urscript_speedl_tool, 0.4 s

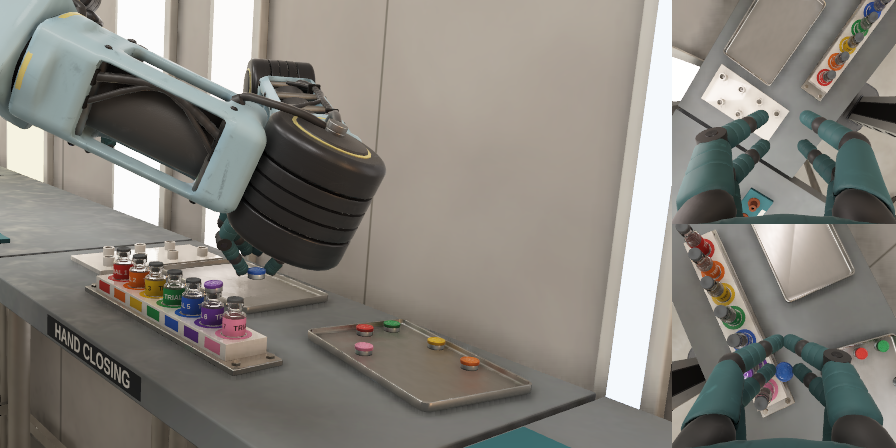R -83 227 983, -11 90 41, 96 0 27, 0, tips 19 -7 130, 19 6 131, -19 18 131, -19 -17 131. L -333 127 1250, 25 97 -8, -27 -1 -96, 31, tips 19 24 131, 19 -24 131, -19 -24 131, -19 24 131. Base. Camera 332, 1 18 98, 100 -7 0

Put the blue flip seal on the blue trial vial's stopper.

speedl(in_tool([0.044, -0.115, 0.038, -0.11, 0.01, 0.22]), a=5) # right
rq_move(254) # right
set_thumb([0.000, 0.000, 0.000]) # right
set_index([0.000, 0.000, 0.000]) # right
set_middle([0.000, 0.000, 0.000]) # right
set_ring([0.000, 0.000, 0.000]) # right
speedl(in_tool([-0.001, 0.000, 0.000, 0.00, 0.00, 0.00]), a=5) # left
rq_move(184) # left
set_thumb([0.000, 0.000, 0.000]) # left
set_index([0.000, 0.000, 0.000]) # left
set_middle([0.000, 0.000, 0.000]) # left
set_ring([0.000, 0.000, 0.000]) # left
set_base([0.000, 0.000, 0.000])
